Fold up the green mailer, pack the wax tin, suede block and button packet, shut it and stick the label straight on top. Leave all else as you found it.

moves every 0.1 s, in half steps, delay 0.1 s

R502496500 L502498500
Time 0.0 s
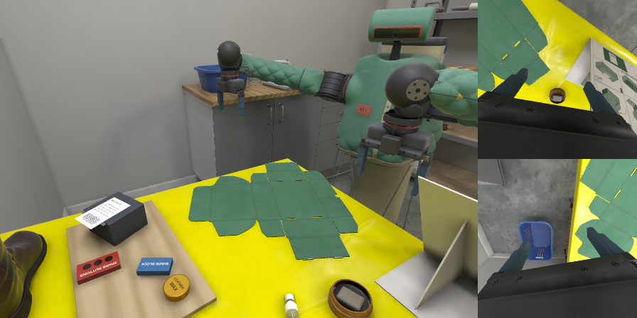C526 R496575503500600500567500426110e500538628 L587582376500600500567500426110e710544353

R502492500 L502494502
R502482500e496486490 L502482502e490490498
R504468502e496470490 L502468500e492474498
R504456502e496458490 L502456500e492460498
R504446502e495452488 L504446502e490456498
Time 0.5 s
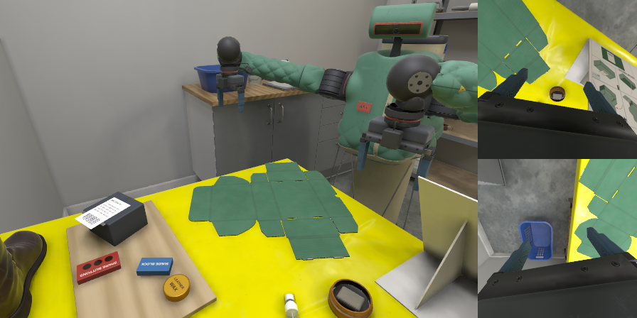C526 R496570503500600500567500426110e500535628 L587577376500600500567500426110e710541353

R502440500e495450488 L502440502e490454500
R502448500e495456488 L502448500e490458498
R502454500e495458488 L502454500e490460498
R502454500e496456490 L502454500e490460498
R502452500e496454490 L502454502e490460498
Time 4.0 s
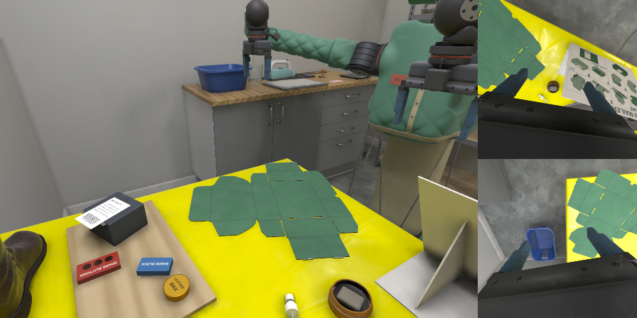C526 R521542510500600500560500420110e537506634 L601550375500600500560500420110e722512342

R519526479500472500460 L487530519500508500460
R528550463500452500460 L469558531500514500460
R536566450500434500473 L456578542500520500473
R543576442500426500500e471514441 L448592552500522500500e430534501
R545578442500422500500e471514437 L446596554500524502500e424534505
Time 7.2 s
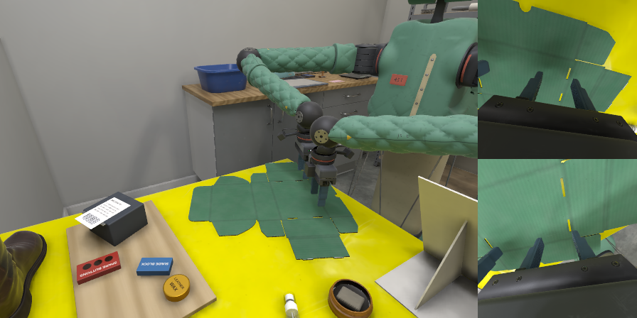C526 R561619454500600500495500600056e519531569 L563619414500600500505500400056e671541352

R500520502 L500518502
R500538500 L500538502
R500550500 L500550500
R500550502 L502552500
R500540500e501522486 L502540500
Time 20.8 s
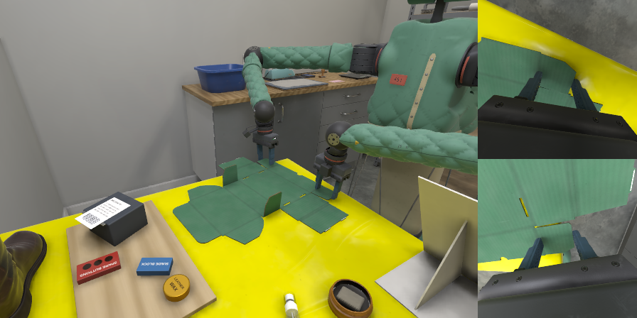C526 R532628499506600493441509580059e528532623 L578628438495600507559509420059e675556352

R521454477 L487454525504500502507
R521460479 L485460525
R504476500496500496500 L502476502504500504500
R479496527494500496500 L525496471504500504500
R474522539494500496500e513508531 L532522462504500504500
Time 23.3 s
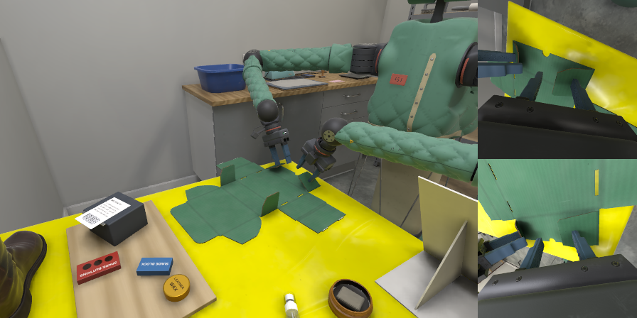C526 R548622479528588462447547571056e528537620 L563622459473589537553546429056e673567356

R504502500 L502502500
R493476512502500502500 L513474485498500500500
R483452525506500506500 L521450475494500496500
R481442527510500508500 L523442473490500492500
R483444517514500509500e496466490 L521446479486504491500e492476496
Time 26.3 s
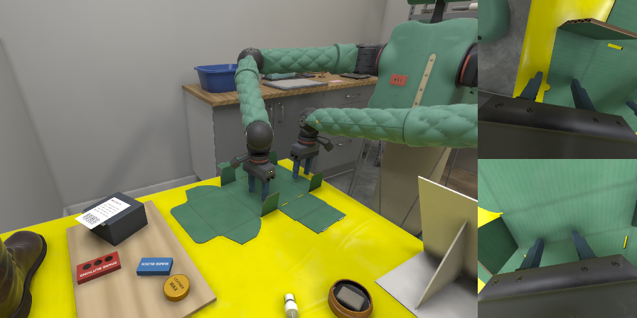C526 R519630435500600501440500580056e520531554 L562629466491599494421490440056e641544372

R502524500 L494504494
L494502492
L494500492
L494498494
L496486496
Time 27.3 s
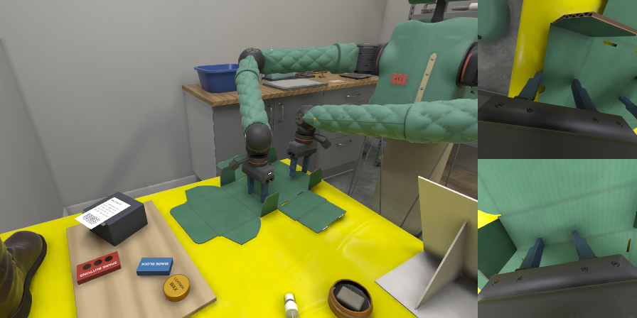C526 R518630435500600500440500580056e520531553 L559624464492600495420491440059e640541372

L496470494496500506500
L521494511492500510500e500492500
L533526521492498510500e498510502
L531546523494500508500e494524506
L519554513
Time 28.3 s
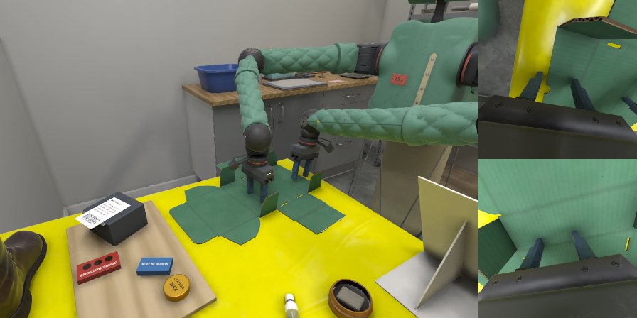C526 R518630435500600500440500580056e520531553 L561629465485598489421481441056e640543372

L483462485492500510500
L481456485494500508500
L477452481494500508500e500468498
L473458477
L469480473504500496500
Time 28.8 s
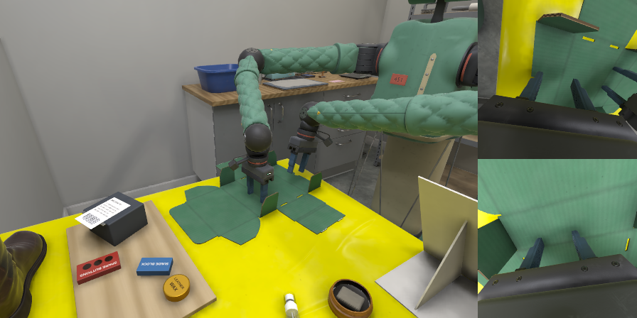C526 R518630435500600500440500580056e520531554 L555620461477596483423471443056e640536372

L467502471513500483500
L473524477521500473500
L483540487525500467500
L492548492525500469500
R506522506 L498542496521500475500
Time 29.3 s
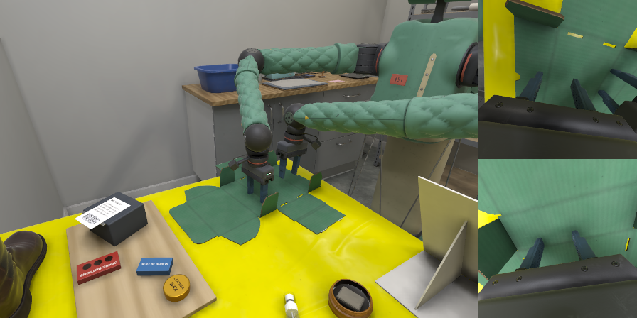C526 R518630435500600500440500580056e520531554 L547623455495600496420493440056e639540372

R506514504 L502536500513500485500e491534512
R506502504 L502526502504500496500e494520508
R506484504 L502512500
R504462506
R490430506504500496500
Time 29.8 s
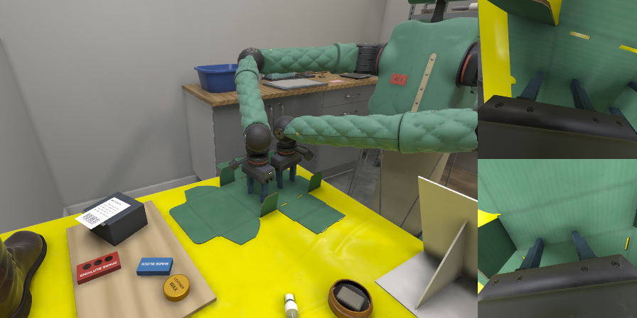C526 R518629435500600500440500580056e520529555 L546630454506600505420508440055e638546374

R475414513508500492500e502472500
R453408532511500485500e500470506
R438422551517500479500e498488510
R423448570521500473500e498502508 L502512502
R424492580525500469500e500526494
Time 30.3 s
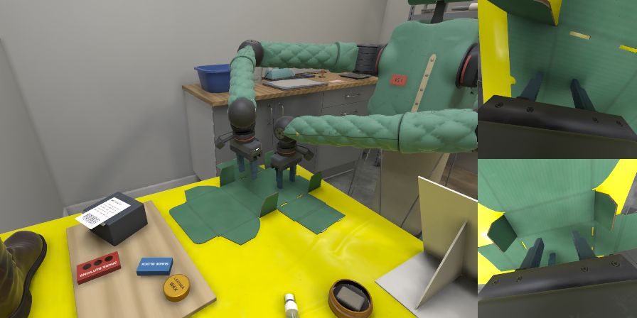C526 R508609442511599509440500580056e520522560 L546630454506600505420508440055e638546374

R431528573530500461500e502550456
R445552557538500452500
R473568529536500454500 L504512500
R494568508530500463500
R504550500523500473500
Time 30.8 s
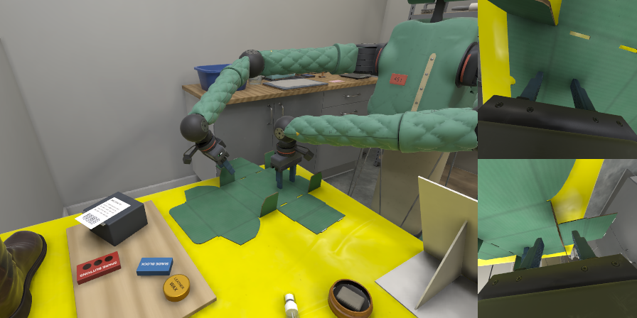C526 R492617459547582534441501580056e521534549 L546630454506600505420508440055e638546374

R506530500515498483500
R504514502
hold
hold
hold
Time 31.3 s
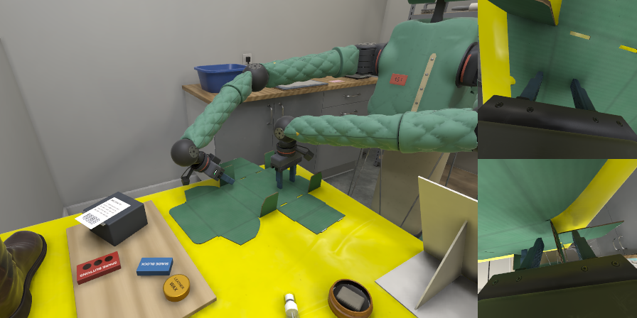C526 R492625459558569543440500580056e524545538 L546630454506600505420507440055e638546374

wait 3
R502498500
hold
hold
R504498500
hold
R502488500498500504500e505498482 L504502500
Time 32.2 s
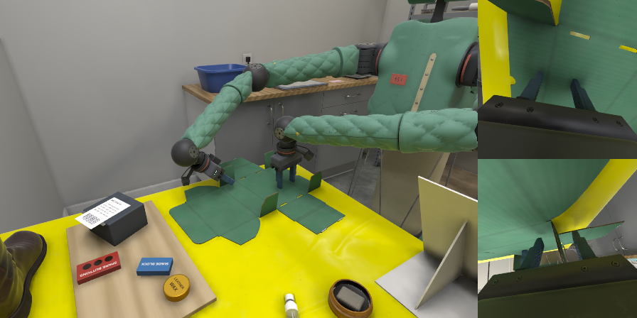C526 R492626459557570543440500580056e524545538 L546630454506600505420507440055e638546374

R502474498492502510500e498480502 L504482500
R502448496481502525500 L514472507500500500500
R506424496470500539500 L535472518496500506500
R523414481462500550500e484424585 L555478532492500510500
R552434456460502552500e493436562 L570480537491500512500
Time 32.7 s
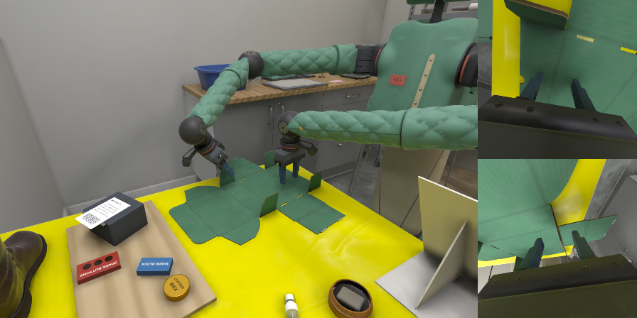C526 R492614458540587530440500580056e520533551 L551626457504600503420505440056e640544372

R571470437462502548500e497466528 L578482536491500514500
R579512430470500539500e500498500 L580486534491502512500
R573550437477500527500e501520478 L581488526492502510500
R560584453485500519500e502536464 L587496510494500506500
R541592474490500510500e502548462 L586500490
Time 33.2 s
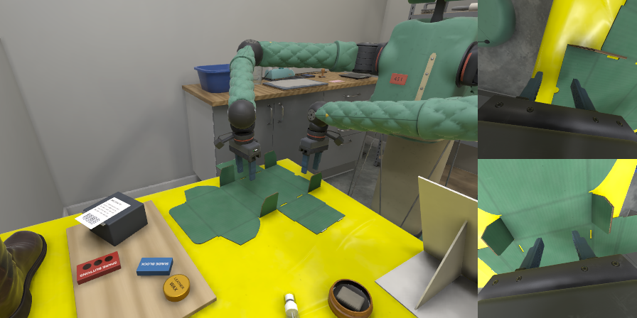C526 R511615441505600503441500581056e520522561 L572622465492600495420490441056e645539368

R525584487 L577500472e556500461
R512558495498500502500 L552500464e551496468
R506536498 L524500463
R502496502 L502498500500500500500
hold
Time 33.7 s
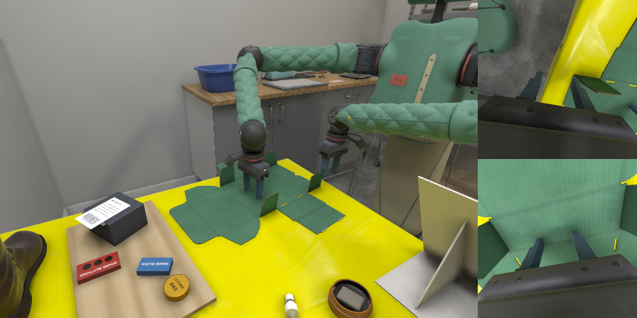C526 R515630439501600501441500581056e520529557 L585622459491599494420489441056e656538360

hold
hold
hold
L504498498
R502502500 L505500488
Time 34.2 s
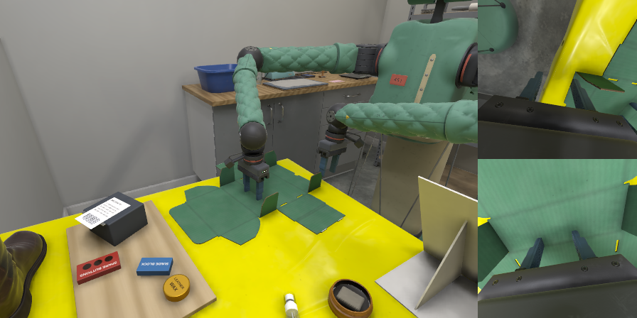C526 R515630439501600501441500581056e520529557 L585622460491599494420489441056e655538360

R502506500500500502500 L507502476
R502512500 L505500480
R502516500 L499498488
R502516502500500500500 L496496494
L494494494
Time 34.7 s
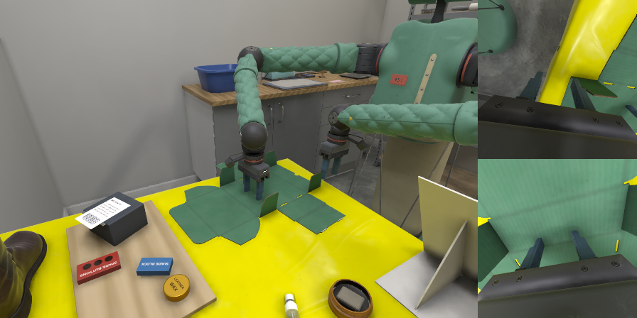C526 R515630439500600500441500581056e520529557 L585623456491599494420489441056e658538359

L490482492
L485470489
L479468483
L475470479
L471472477e496480502
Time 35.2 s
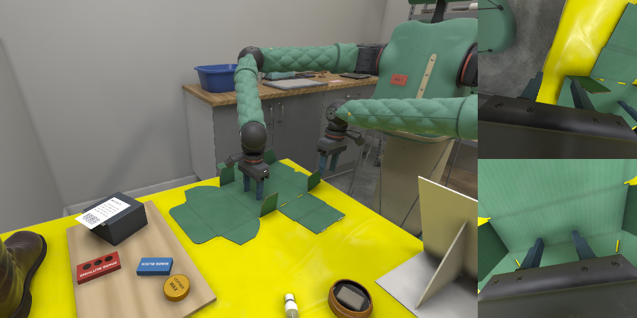C526 R515630439500600500441500581056e520529557 L581617453491599494420490441054e659536358

R502516502 L471478477e496486504
L479486485
L492492494
L515498511498502500500
L529500525
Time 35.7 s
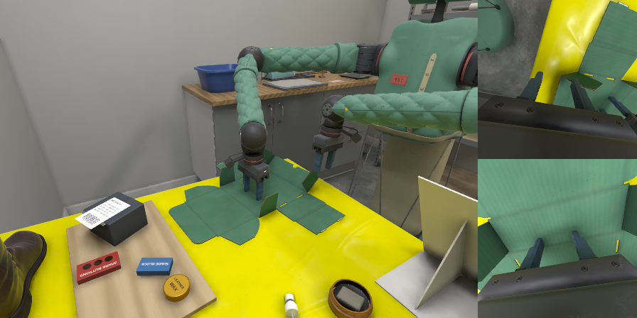C526 R515630439500600500441500581056e520529557 L577613450491599494420490441055e659532358

L518502537
L496508546
L468514547500500502500
L446520545498500504500e438516541
Re501516486 L436522535496500506500
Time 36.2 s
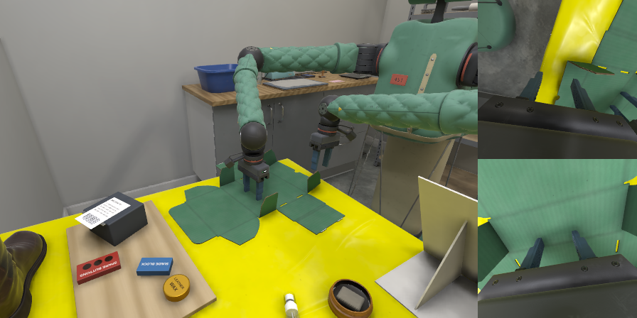C526 R515630439500600500441500581056e520529557 L575616461491599493420489441056e652534363

L441518525494500506500
L457512516496500506500
L476512509498500506500
L490502502
L498498500
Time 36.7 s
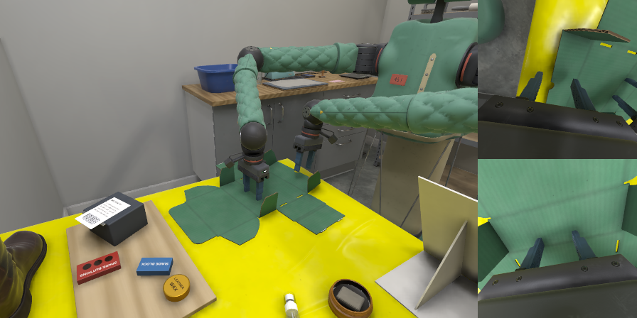C526 R515630438500600500441500581056e520529556 L563621466486599490421483442056e640536371

hold
hold
R502516502 L502510498496500504500
R502516500 L498522494492500508500
L494526492491500512500
L490522490489500515500
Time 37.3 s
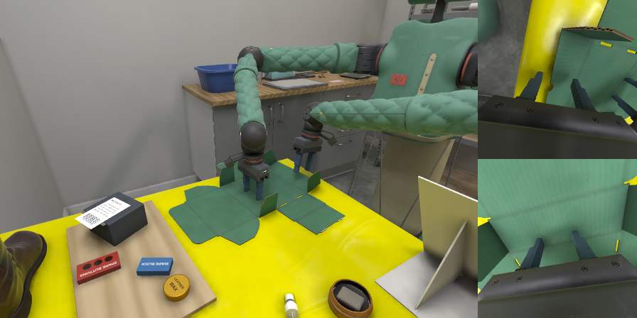C526 R515630438500600500441500581056e520529556 L562623466483598487421479442056e640537372

L487514489491500512500
L485502487494500508500
L485490489
L490484490502500500500
L485474489504500496500
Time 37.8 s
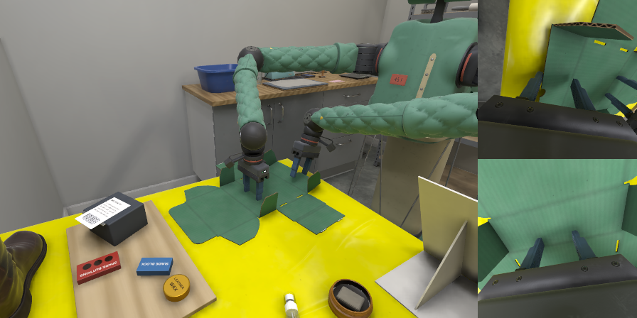C526 R515630438500600500441500581056e520529556 L558626463475595481423469444057e639537372

L481464483504500494500
L473458477500500500500
L467462473
L463478470504500498500
L462500468511500485500
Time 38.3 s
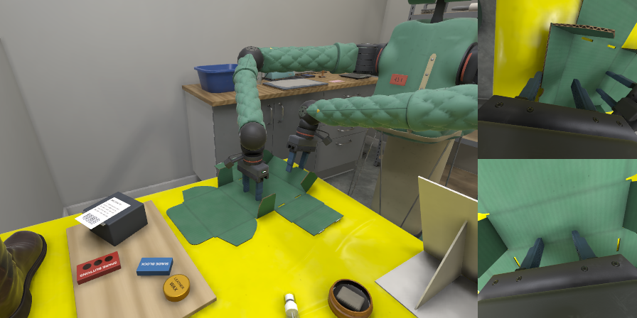C526 R514630438500600500441500581056e520529556 L553618459477596483422472444058e640533372

L471526475519498475500
L479542483525498469500e490550510
L489548488525500469500e487552515
R504516504 L496546494521500473500e489552515
R504510504 L498538498513500485500e491542512
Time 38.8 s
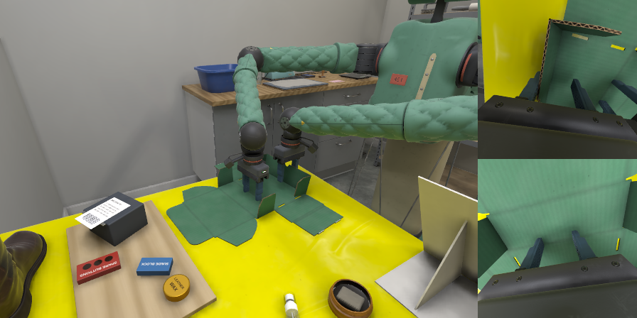C526 R514630438500600500441500581056e520529556 L546625454500600500419500441057e639541373

R504502504 L500530498
R504484504 L502516498
R504462504 L504514498500500498500
R492432502504500496500e502478494
R480416509508500492500e502474494
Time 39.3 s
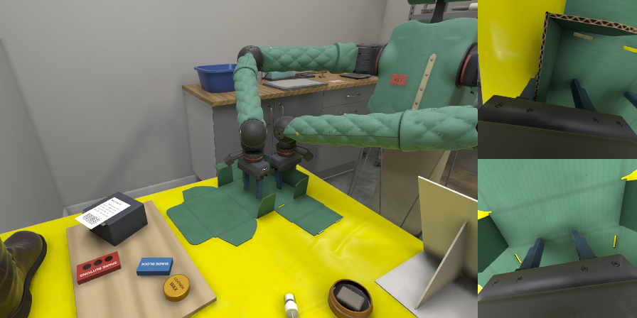C526 R514625439500600500441500581056e520526558 L546630454506600504419507441056e638545374

R461412524511500483500e502476500
R446422543517500477500
R429450561523500471500
R423486574527500467500e499526482
R439532565532500458500e503550442
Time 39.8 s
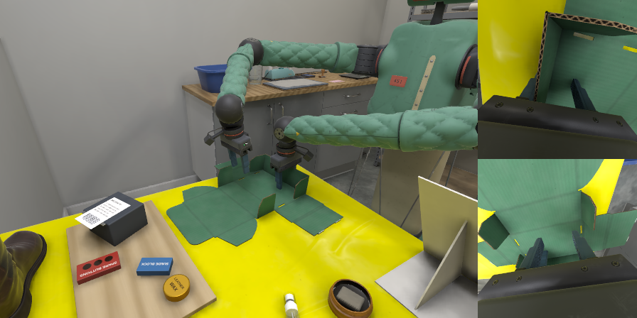C526 R502607448517598513441500581056e520522561 L546630454505600504419507441056e638545374

R456556546538500452500
R481572523536500454500 L504512498
R496566506530500463500
R504548502523498475500
R504528502513498485500
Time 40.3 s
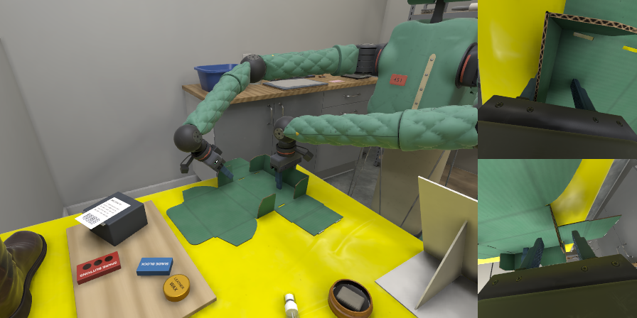C526 R492623458555574540441500581056e523542539 L546630454506600504419507441055e638544374

R504510502
R504504502
hold
hold
R498498494502500500460
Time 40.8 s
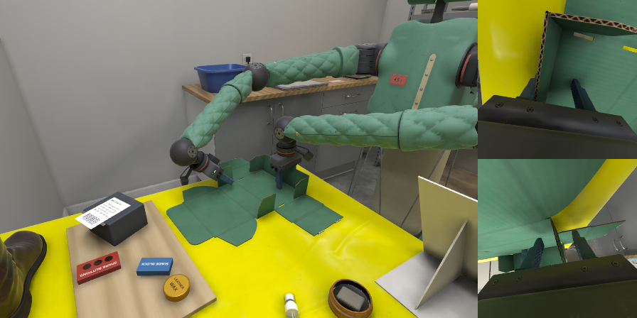C526 R492625458558570543441500581056e524544537 L546630454505600504419507441056e638545374

R494498490500500500460e516514453
R496498492500500500460
R500494500498500502500
R506494504491500512500
R506488506481500527500
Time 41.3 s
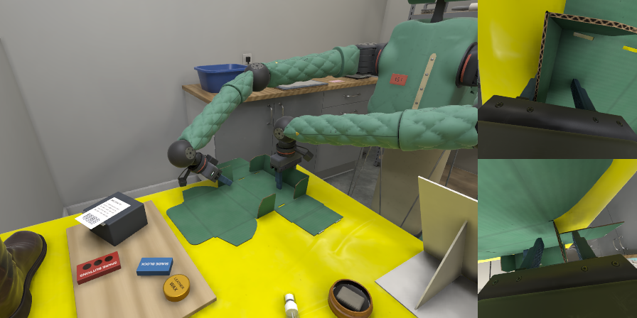C526 R491625457558570543441500580056e525543534 L546630454505600504419507441056e638544374

R510484510472500539460
R515480511464502550469e477444607
R519480511458502554500e483444613
R521482513457500558500e491452619
R523484515457500558500
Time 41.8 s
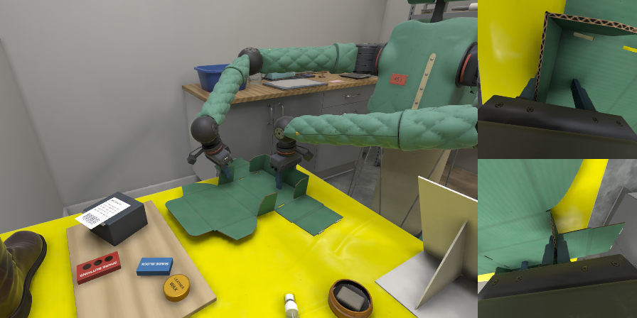C526 R493622459525595520441499581003e519529562 L546630454505600504419507442056e638544374

R525488517457498558500
R527492515458498554500e504492586
R527496515462498550500e505492566
R525500515466498548500e506500550
R525502513468496544500
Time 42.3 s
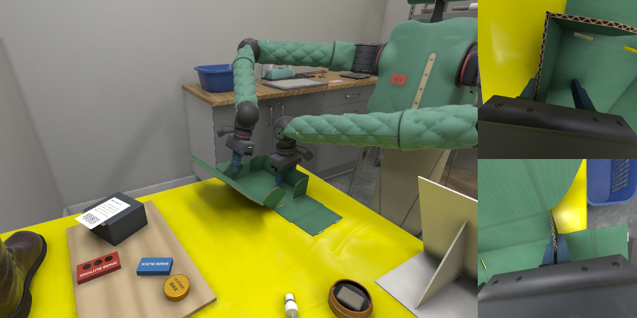C526 R498620463471594482443499582002e520521591 L546630454506600504419507442056e638544374

R522504509474496535500
R518504507479496527500
R514510503483498523500
R510518502485498521500
R508520500489498515500 L504498500
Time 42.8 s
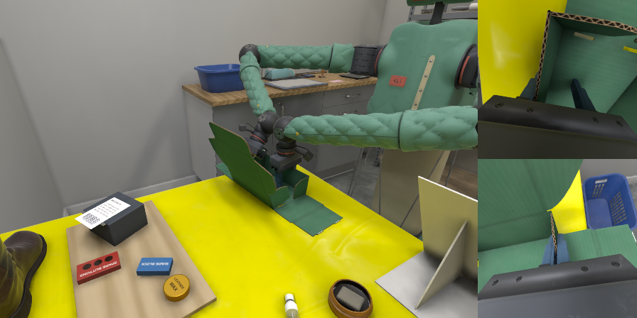C526 R502621466443572461443499582002e522529602 L546630454506600504419507442056e638545374

L504476502
L504442502e498476500
L506414502e502458496
L515406483502514502500e517458483
L530414457502534504500e541466466
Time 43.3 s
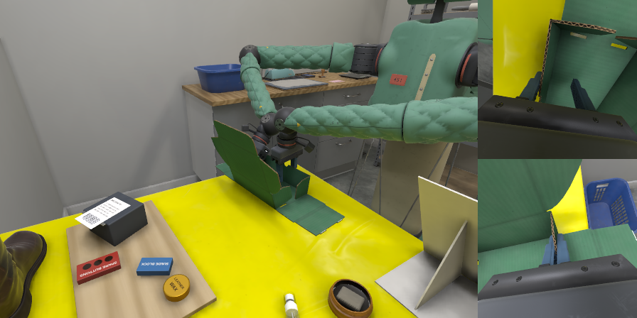C526 R503621465442571459441500581002e522530602 L546619454506600505419508441056e639539373

R500520502 L539436430502552508500e558474455
L546466416504564510500e574486449
L548488412504568510500
L550492408505572512500
L550494412505572512500
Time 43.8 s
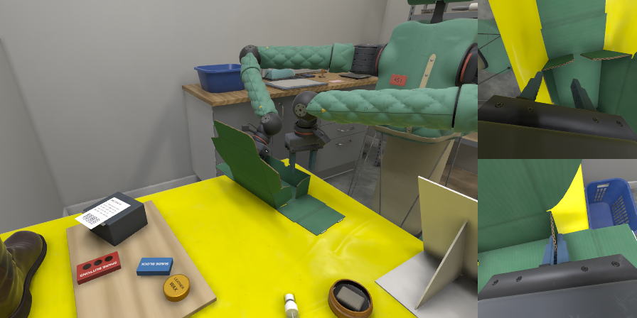C526 R503621465443571458441500581002e522530602 L556606436501600506401502486056e657532359

L548496412502570510500e584510460
L540508414501570512500e575512469
L531524423501570512500e565520475
L523546431501568512500e547528484
L511558439499564512500
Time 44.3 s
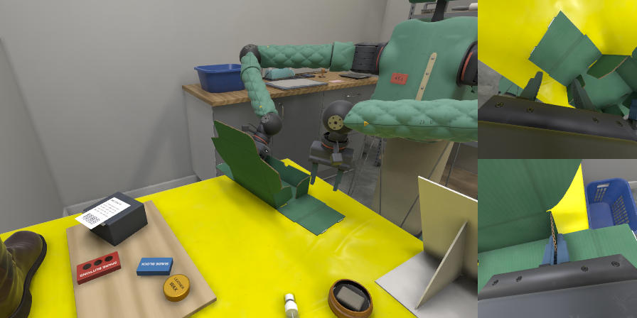C526 R503621465443571458441500581002e522529602 L567608412495599509414491550056e680535348

L506552452498552510500
L505536470498536508500
L503520486500518504500
L502506496500506502500
hold
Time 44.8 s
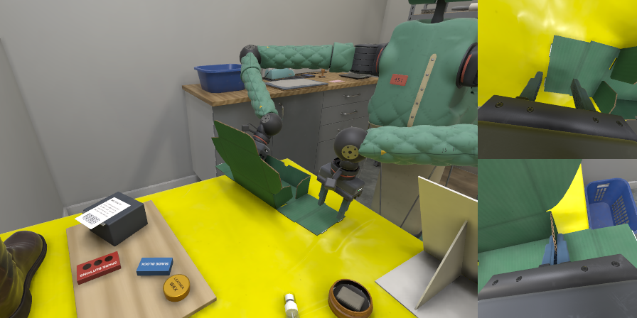C526 R503621465443571458441500581002e522530603 L569620401492599512442486580056e687542346

hold
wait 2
L500496500
L498496502
L498498502
hold
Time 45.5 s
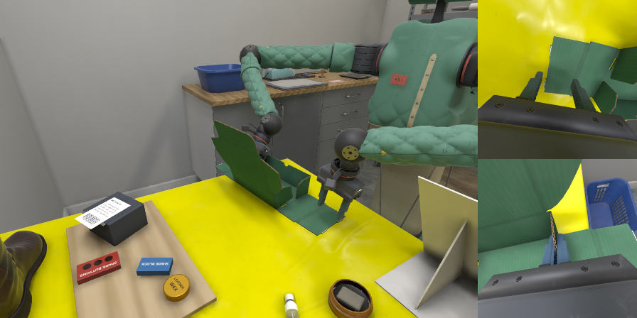C526 R503621465443571458441500581002e522530603 L568620401492599512442486580056e687542346

hold
L492486508496500500488
L483472517492500502500
L467452532488498503500
L454438544484496505500e431466523
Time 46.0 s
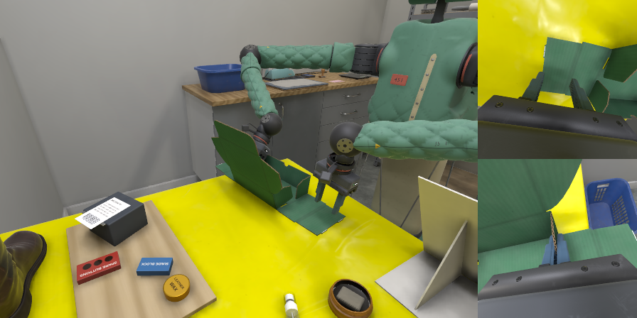C526 R503621465443571458441500581002e522530603 L564615404491599507442489581044e682539348

Re498526490 L437434557482496505500e411458532
L427444563482498505500e402464541
Re498538496 L421476566484500505500e392484549
L421504562486500505500
L444546539490500502500
